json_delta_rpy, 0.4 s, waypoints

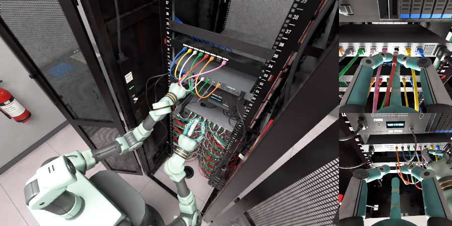R 592 -130 1304, 92 5 39, -24 85 46, 26, tips 0 -21 146, 18 11 146, -18 11 146. L 753 33 1387, 100 0 8, 4 87 -50, 8, tips 0 12 145, 13 -7 147, -9 -4 146. Base. Camera 127 -322 1965, 50 40 -77, 60 -80 -2

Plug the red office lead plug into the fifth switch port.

{"right": {"position": {"x": -0.7, "y": -0.3, "z": 0.5}, "rotation": {"roll": 0.0, "pitch": -0.1, "yaw": 0.0}, "thumb": {"thumb_x": 0.0, "thumb_y": -0.6, "thumb_z": 0.7}, "index": {"index_x": 0.5, "index_y": 0.4, "index_z": 0.7}, "middle": {"middle_x": 0.3, "middle_y": -0.6, "middle_z": 0.7}}, "left": {"position": {"x": -11.2, "y": 0.7, "z": 1.1}, "rotation": {"roll": -0.1, "pitch": -0.7, "yaw": 0.0}, "grip": 0.16, "thumb": {"thumb_x": 0.0, "thumb_y": -23.0, "thumb_z": -14.1}, "index": {"index_x": -32.7, "index_y": 18.2, "index_z": -26.0}, "middle": {"middle_x": 28.6, "middle_y": 14.9, "middle_z": -24.1}}, "base": {"forward": 0.4, "left": 0.0, "turn_left": 0.0}}
